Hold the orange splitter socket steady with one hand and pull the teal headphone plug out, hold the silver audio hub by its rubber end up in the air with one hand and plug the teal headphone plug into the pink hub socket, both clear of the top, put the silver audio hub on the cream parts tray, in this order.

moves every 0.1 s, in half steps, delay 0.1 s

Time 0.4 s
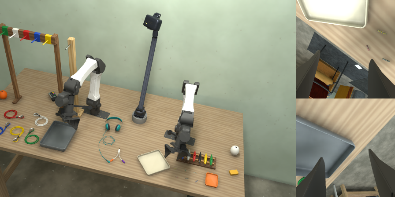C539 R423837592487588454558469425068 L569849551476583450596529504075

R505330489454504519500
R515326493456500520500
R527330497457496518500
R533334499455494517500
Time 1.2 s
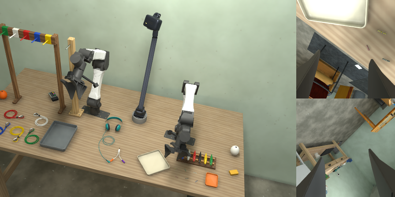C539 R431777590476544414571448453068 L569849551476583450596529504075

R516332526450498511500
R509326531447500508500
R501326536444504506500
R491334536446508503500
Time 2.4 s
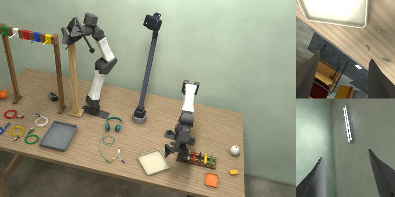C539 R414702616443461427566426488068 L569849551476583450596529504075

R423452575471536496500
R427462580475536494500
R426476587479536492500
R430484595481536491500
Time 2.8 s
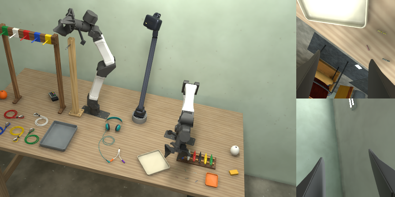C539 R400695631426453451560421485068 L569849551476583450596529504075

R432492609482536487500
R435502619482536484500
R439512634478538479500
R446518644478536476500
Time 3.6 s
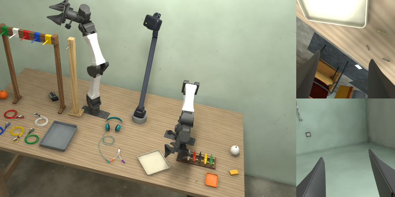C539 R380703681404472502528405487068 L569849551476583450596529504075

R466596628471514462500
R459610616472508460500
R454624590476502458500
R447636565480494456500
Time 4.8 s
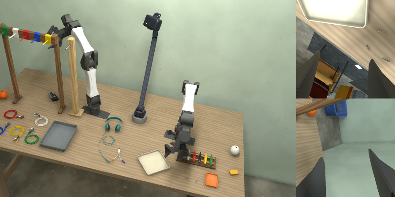C539 R360776708414551491449414501068 L569849551476583450596529504075

R497668488510470453500
R503668490510470453500
R512668487508470451500
R519664481507468450500
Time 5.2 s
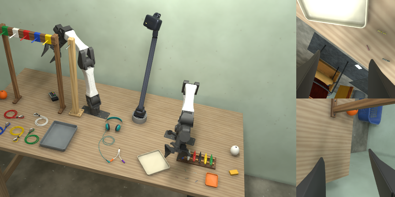C539 R360806707434573482428432484068 L569849551476583450596529504075

R526654472505468449500
R530646465503466448500
R537634460501468448500
R541624461501468448500
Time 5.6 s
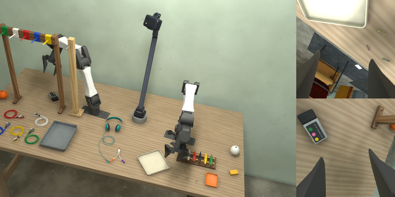C539 R364835702467591475416460465068 L569849551476583450596529504075

R547612455501470448500
R551602448501470448500
R544584450500474456500
R532564459500480463500
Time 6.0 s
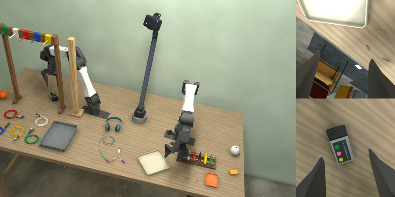C539 R371853693500596473415485450068 L569849551476583450596529504075

R522540474499488474500
hold
R511512491
hold
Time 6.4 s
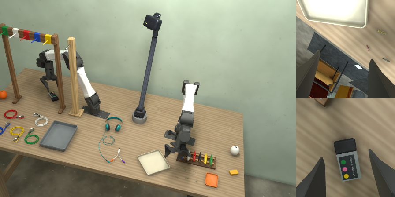C539 R373857690509596473417493445068 L569849551476583450596529504075

R509510494499498494497
R506520495500498493497
R506542492501500491500
R507560488501500491500
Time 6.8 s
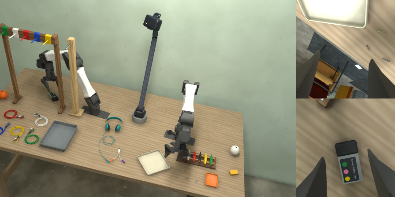C539 R374860690511596473417495445065 L569849551476583450596529504075

R506566485501500491500
R504562488501500491500
R503556492
R504550495
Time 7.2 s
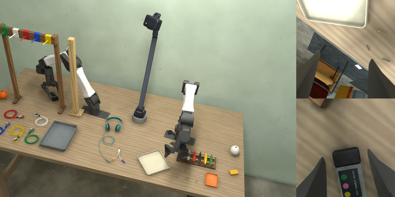C539 R374869688514596474417497445065 L569849551476583450596529504075

R504544498
R503534500502500497500
hold
hold
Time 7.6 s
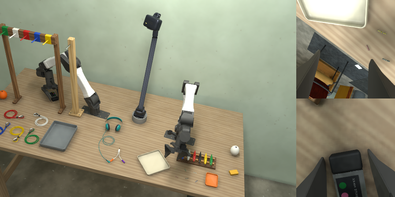C539 R374874688514596474416498445065 L569849551476583450596529504075

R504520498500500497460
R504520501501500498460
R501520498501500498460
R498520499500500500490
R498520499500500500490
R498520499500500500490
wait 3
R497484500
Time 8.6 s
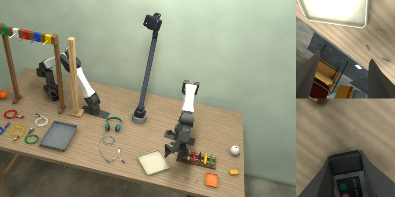C539 R375874688515595475416499445044 L569849551476583450596529504075

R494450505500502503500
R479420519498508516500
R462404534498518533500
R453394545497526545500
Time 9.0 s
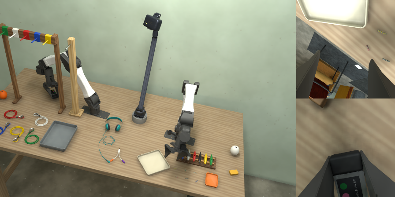C539 R372865691508596472414493449045 L569849551476583450596529504075

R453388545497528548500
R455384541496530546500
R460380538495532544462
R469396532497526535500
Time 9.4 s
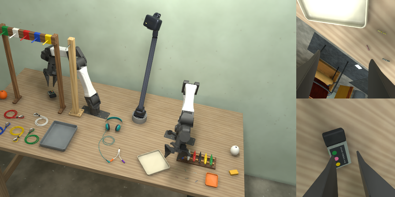C539 R364846699477593472412467466022 L569849551476583450596529504075

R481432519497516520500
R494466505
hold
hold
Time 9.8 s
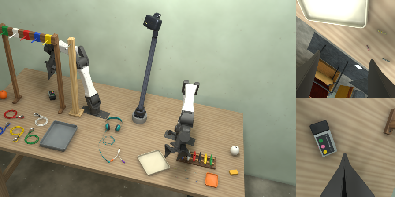C539 R362840701468591472413461471000 L569849551476583450596529504075

R511534488503496485540
R522568474505494469540
R529596467509492457540
R526600464509492457534
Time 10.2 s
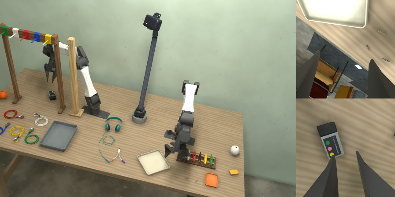C539 R365848698482595475409474467049 L569849551476583450596529504075

R517590470511490458500
R511574475512492464500
R509570474506494475500
R512570474499498484500
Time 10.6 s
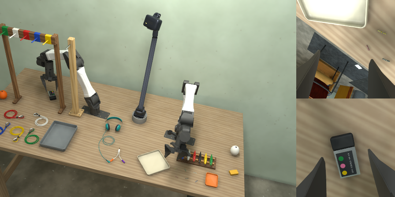C539 R367862693504598481408496461066 L569849551476583450596529504075

R513570479
R509564491
R504556498
R503550500
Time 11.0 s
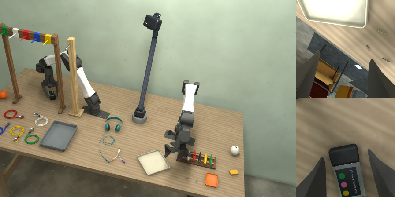C539 R369872691506598480408498461066 L569849551476583450596529504075

R504536498
hold
R505522496499500494500
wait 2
R506522499501500496460
R507524500501500496460
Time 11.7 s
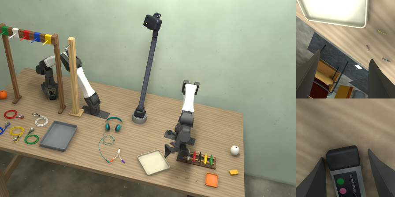C539 R369874692507598481408499461055 L569849551476583450596529504075

R504524498497500498460
R498522496497500500490
R496522495497500500490
R498522496497500500490
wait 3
R498496499498500499500
R498468503499500502500
R487436515498506513500
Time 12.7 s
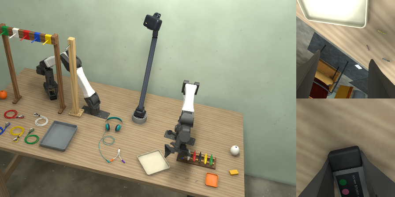C539 R370874692509598481408500461043 L569849551476583450596529504075

R472408529497512528500
R464386538496518539500
R463374540496520542500
R467372538496522542500
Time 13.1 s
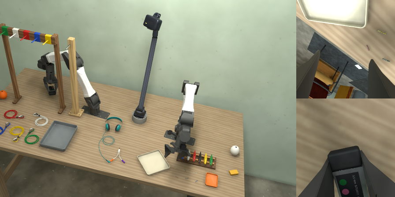C539 R366860697494597478406487469043 L569849551476583450596529504075

R468372536495522541500
R471370533493524540500
R472368529493524540500
R476364522493526540500
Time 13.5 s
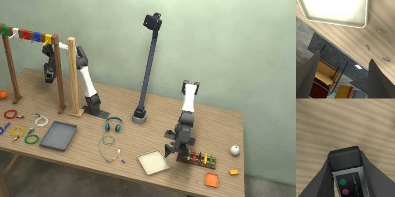C539 R361842703472593477408467481043 L569849551476583450596529504075

R480362517494526542500
R481358516494526542500
R484356515494526542500
R486356512494524542500
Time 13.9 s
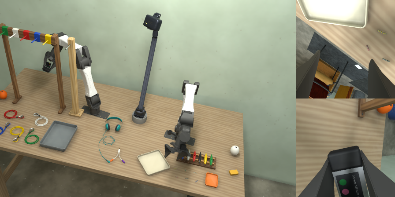C539 R357818708445581481417444499043 L569849551476583450596529504075

R491354509494524542500
R492348507495522544500
R496342509497522545500
R505342506497520545500
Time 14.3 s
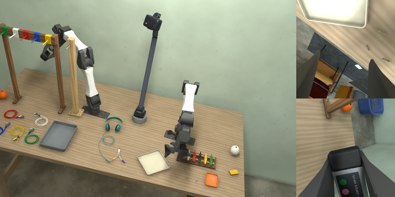C539 R355798710428568486431429512043 L569849551476583450596529504075

R515344503500520544500
R521352498501516543500
R522364494503514540500
R517404490504508528500
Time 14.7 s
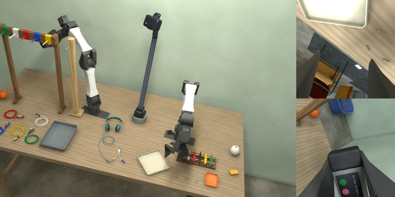C539 R356771712412547497454414523043 L569849551476583450596529504075

R513442489
hold
hold
R513434489505502521500
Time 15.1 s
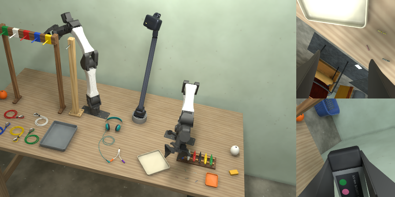C539 R357764712409541500460411524043 L569849551476583450596529504075

R522390484505508534500
R533358472509510541500
R545352456513508544500
R551352443514504545500
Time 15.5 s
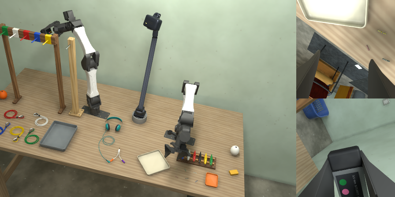C539 R360749711404526505476406525043 L569849551476583450596529504075

R553356435515500543500
R551366423515496541500
R550374415516494539500
R549382407517492537500
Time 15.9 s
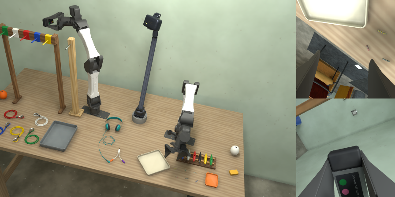C539 R368726700400501508500402518043 L569849551476583450596529504075

R545388394520488537500
R551398386521484535500
R560406380521482535500
R564416376520480534500
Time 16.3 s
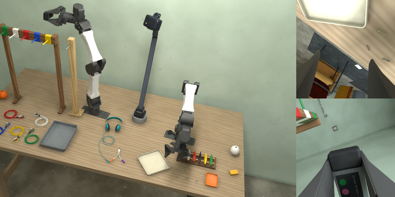C539 R374709684402482499518402509043 L569849551476583450596529504075

R563426373521478533500
R564436371519474531500
R567444371518472530500
R572454372519468529500
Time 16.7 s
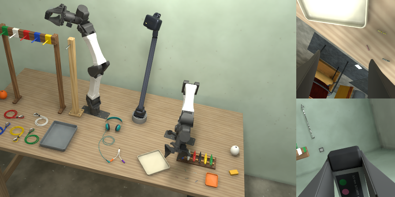C539 R383698661408467480533406503043 L569849551476583450596529504075

R577464378519468529500
R581476386517466525500
R584484393515466523500
R585494404515464521500
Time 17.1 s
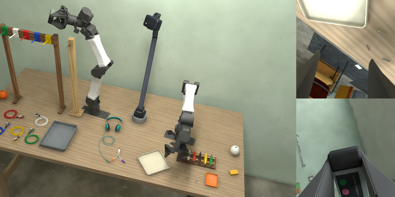C539 R393694641419459459544410503043 L569849551476583450596529504075

R587504412513464517500
R586516419512464514500
R583526424513462509500
R576536434515464506500
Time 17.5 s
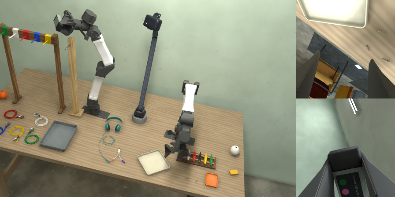C539 R410696622439457433551415508043 L569849551476583450596529504075

R574542440518464503500
R570552445521464498500
R571558448522464497500
R568566451525466496500
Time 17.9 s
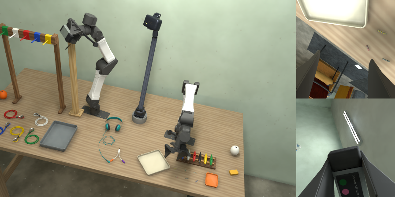C539 R424705609458467415549413509043 L569849551476583450596529504075

R565574456528470496500
R566582461530470497500
R566586464531472495500
R566590467532474494500
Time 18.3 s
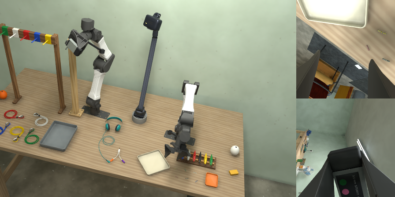C539 R434718601474484405544410503043 L569849551476583450596529504075

R568594471535476496500
R567598477537478497500
R566598481537478497500
R567604482538478498500
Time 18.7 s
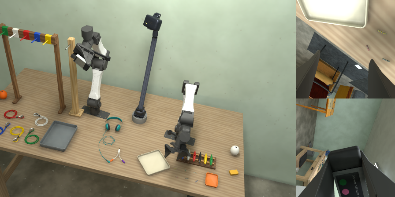C539 R448738594491510401541409487043 L569849551476583450596529504075

R568606485539480501500
R566606484539482501500
R565608483539482501500
R567612480540484502500
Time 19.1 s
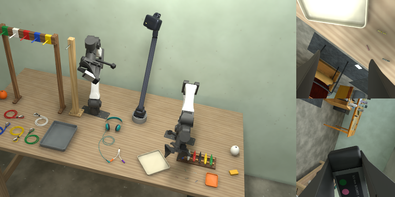C539 R460758591504535406543415470043 L569849551476583450596529504075

R573616482542484504500
R579618486542484504500
R582620493540484502500
R582616500539486504500
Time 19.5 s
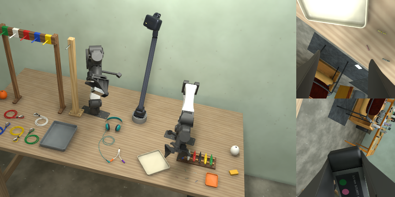C539 R474779588513558420549426454043 L569849551476583450596529504075

R582612503539486504500
R585608503539488504500
R588610502539488504500
R587608507539488504500
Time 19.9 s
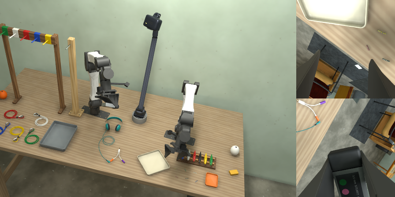C539 R489800588518577438555440442043 L569849551476583450596529504075

R586606511540488502500
R585606515540490502500
R583608521540490502500
R583612526540490502500
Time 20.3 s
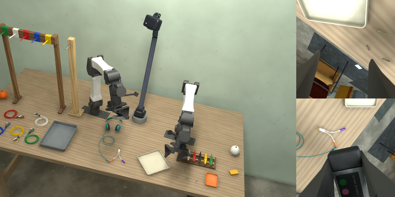C539 R505819589520589460560457433043 L569849551476583450596529504075

R583612526540492502500
R579614523540492502500
R577616524540494502500
R577616524539494501500
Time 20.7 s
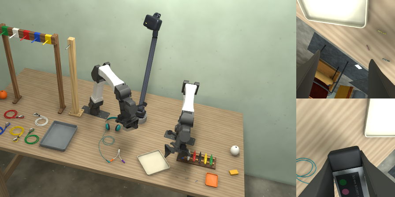C539 R519839594520597486565476428043 L569849551476583450596529504075

R578612525537494500500
R571598525533494499500
R557578524527496497500
R537546517517498497500
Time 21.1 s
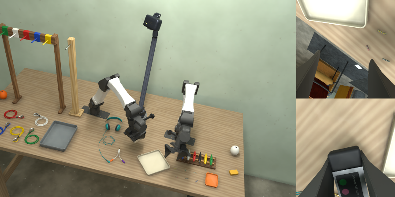C539 R530860598518598509568494427043 L569849551476583450596529504075

R521520508
R514502501
hold
R513504499
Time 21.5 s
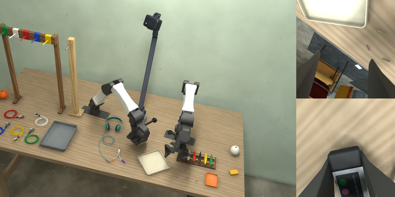C539 R533864600518597514569498427043 L569849551476583450596529504075

R512526507504500498500
R511550513507500498500
R507558515
R503550512
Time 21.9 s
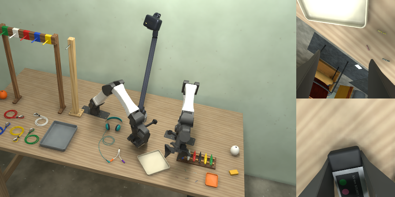C539 R534870600519597515569498428043 L569849551476583450596529504075

R504538508
R504530505
R502524507
R502524507
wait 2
R502524507504502501511 L500500500500500500471
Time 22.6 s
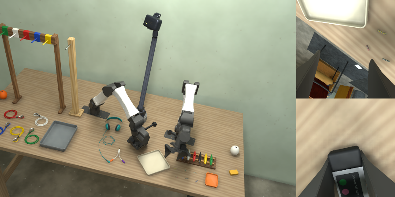C539 R534873600519597515569498428043 L569849551476583450596529504075

hold
hold
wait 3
R502502501503500500500
R502462494497500498500
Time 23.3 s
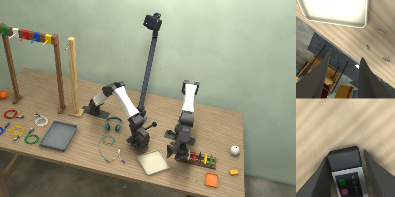C539 R534873600519597514569497427054 L569849551476583450596529504046

R496428485496496495500
R484408474493492490500
R470418466492484484500
R456448468493476480500
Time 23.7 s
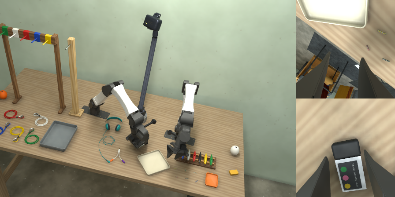C539 R530863598520597515572496431054 L569849551476583450596529504046

R453472463492468477500
R458480452486466475500
R457478446484466474500
R453476443483464473500
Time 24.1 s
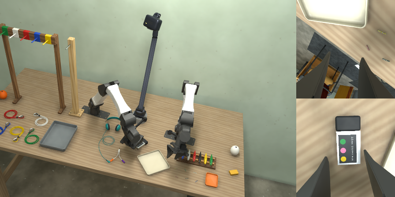C539 R521860590530594514583481448054 L569849551476583450596529504046

R444482444483462475500
R438494450484462478500
R437502454485462479500 L479504505500504497500
R437504454485464479500 L445510511498512493500
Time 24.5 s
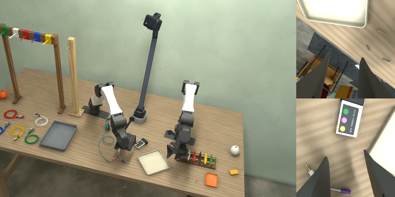C539 R511858582539591511589465469054 L568849551476583450596529504046

R438502452483464480500 L409510515493522492500
R439498451481464481500 L389508516491528491500
R441496452480464483500 L382508515489528492500
R441496452480464483500 L380508519490530490500
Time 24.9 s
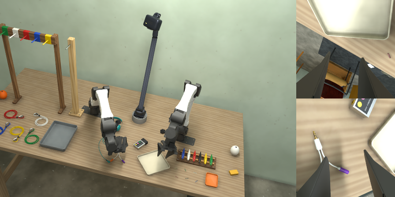C539 R500857573547588510588453495054 L551850554473582450596525489046

R440498454477464483500 L376504523488530493500
R440500454477464483500 L371504527486530495500
R439500455476466485500 L372508530484532495500
R437502457475466487500 L376512531484532495500
